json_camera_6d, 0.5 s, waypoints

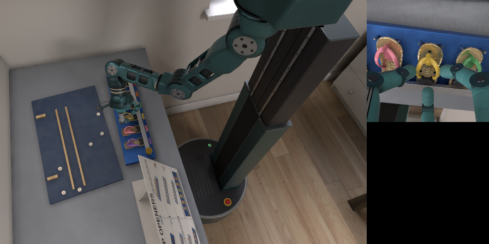R -241 -35 1225, 8 45 89, 10 -89 45, 35, tips 0 -28 153, 24 14 153, -19 11 151. Base. Camera 1135, 9 -49 -87
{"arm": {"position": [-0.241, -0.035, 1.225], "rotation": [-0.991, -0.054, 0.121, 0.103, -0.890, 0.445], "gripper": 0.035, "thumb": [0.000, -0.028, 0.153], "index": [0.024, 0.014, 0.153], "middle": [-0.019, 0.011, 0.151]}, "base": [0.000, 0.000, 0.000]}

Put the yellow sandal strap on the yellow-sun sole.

{"arm": {"position": [-0.242, -0.031, 1.235], "rotation": [-0.986, -0.069, 0.150, 0.132, -0.876, 0.463], "gripper": 0.032, "thumb": [0.000, -0.027, 0.153], "index": [0.024, 0.013, 0.153], "middle": [-0.018, 0.010, 0.151]}, "base": [0.000, 0.000, 0.000]}
